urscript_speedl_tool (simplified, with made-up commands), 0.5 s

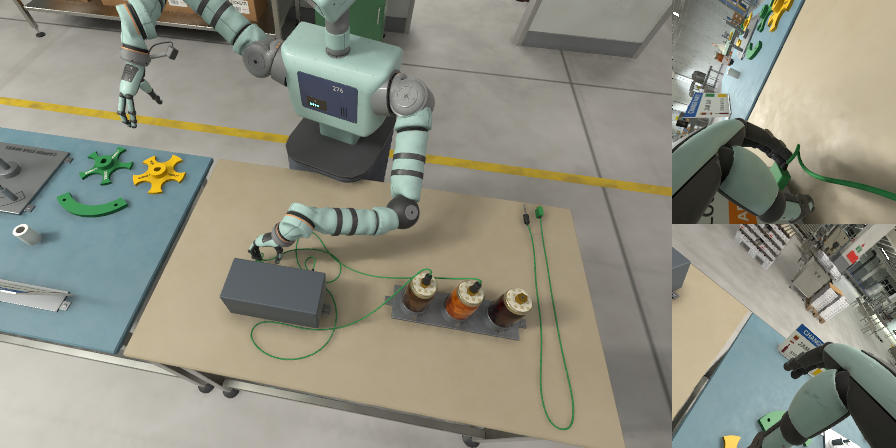R -477 598 724, 0 100 -1, -43 -1 -90, 81, tips 13 -10 103, 18 89 104, 3 90 105. L -179 874 450, -6 96 -26, 98 0 -20, 41, tips 13 -13 104, 18 -66 106, 8 -68 106. Base. Camera 916, 1 84 54, 100 -1 0

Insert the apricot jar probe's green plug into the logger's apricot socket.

right: speedl(in_tool([0.000, 0.001, 0.000, 0.00, 0.00, 0.00]), a=5)
right: rq_move(0)
right: set_thumb([0.000, 0.000, 0.000])
right: set_index([0.000, 0.000, 0.000])
right: set_middle([0.000, 0.000, 0.000])
left: speedl(in_tool([-0.002, 0.003, 0.002, 0.00, 0.00, 0.00]), a=5)
left: rq_move(176)
left: set_thumb([0.000, 0.000, 0.000])
left: set_index([0.000, 0.000, 0.000])
left: set_middle([-0.004, 0.007, -0.002])
set_base([0.000, 0.000, 0.000])
